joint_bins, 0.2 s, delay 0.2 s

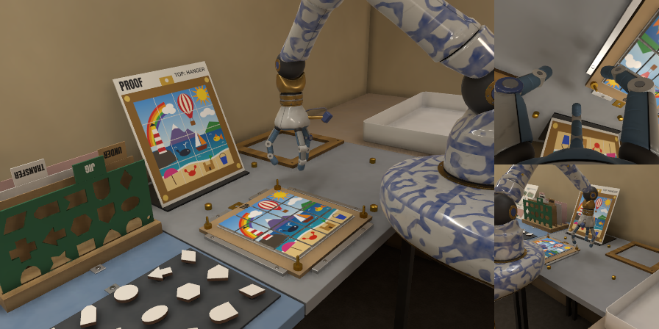R joints -29 44 -32 102 34 48 -117, 510 54 894, -8 6 -100, -8 99 6, 83, tips 0 -50 147, 43 25 147, -43 25 147. Torso joints 576. Base. Camera -232 837 1321, 71 -60 -37, -66 -75 -6

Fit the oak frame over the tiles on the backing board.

154 146 140 91 118 143 76 150 128 128 128 128 128 128 128 128 128 128 128 128 128
